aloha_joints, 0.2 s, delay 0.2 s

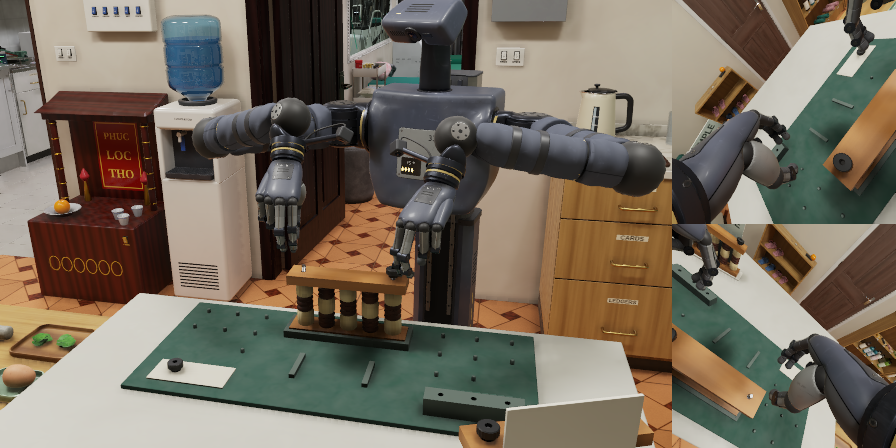R joints 90 38 -74 106 66 -82 49, 566 -98 213, 0 0 -100, 96 29 0, 42, tips 15 19 125, 24 75 125, 6 75 126, -10 40 65, -22 40 59. L joints 93 43 -80 112 65 -80 59, 551 125 196, 1 0 -100, -98 18 -1, 39, tips 15 -21 124, 23 -75 125, 6 -76 124, -10 -40 65, -21 -39 59. Torso joints 675. Base. Camera 1493 432 630, -85 -40 -35, -43 90 -2
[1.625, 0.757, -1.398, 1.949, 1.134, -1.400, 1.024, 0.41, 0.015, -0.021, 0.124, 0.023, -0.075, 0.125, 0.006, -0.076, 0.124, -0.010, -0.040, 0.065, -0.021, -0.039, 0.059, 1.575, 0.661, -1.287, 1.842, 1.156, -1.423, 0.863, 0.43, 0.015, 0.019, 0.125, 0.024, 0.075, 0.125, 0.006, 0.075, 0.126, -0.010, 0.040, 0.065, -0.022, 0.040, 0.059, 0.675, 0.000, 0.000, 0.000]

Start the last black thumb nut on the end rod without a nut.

[1.636, 0.604, -1.419, 2.075, 1.068, -1.614, 1.399, 0.37, 0.015, -0.025, 0.123, 0.024, -0.071, 0.125, 0.006, -0.073, 0.125, -0.010, -0.040, 0.065, -0.021, -0.039, 0.059, 1.515, 0.747, -1.273, 1.813, 1.188, -1.327, 0.687, 0.43, 0.015, 0.018, 0.125, 0.024, 0.075, 0.125, 0.006, 0.075, 0.126, -0.010, 0.040, 0.066, -0.022, 0.040, 0.059, 0.674, 0.000, 0.000, 0.000]
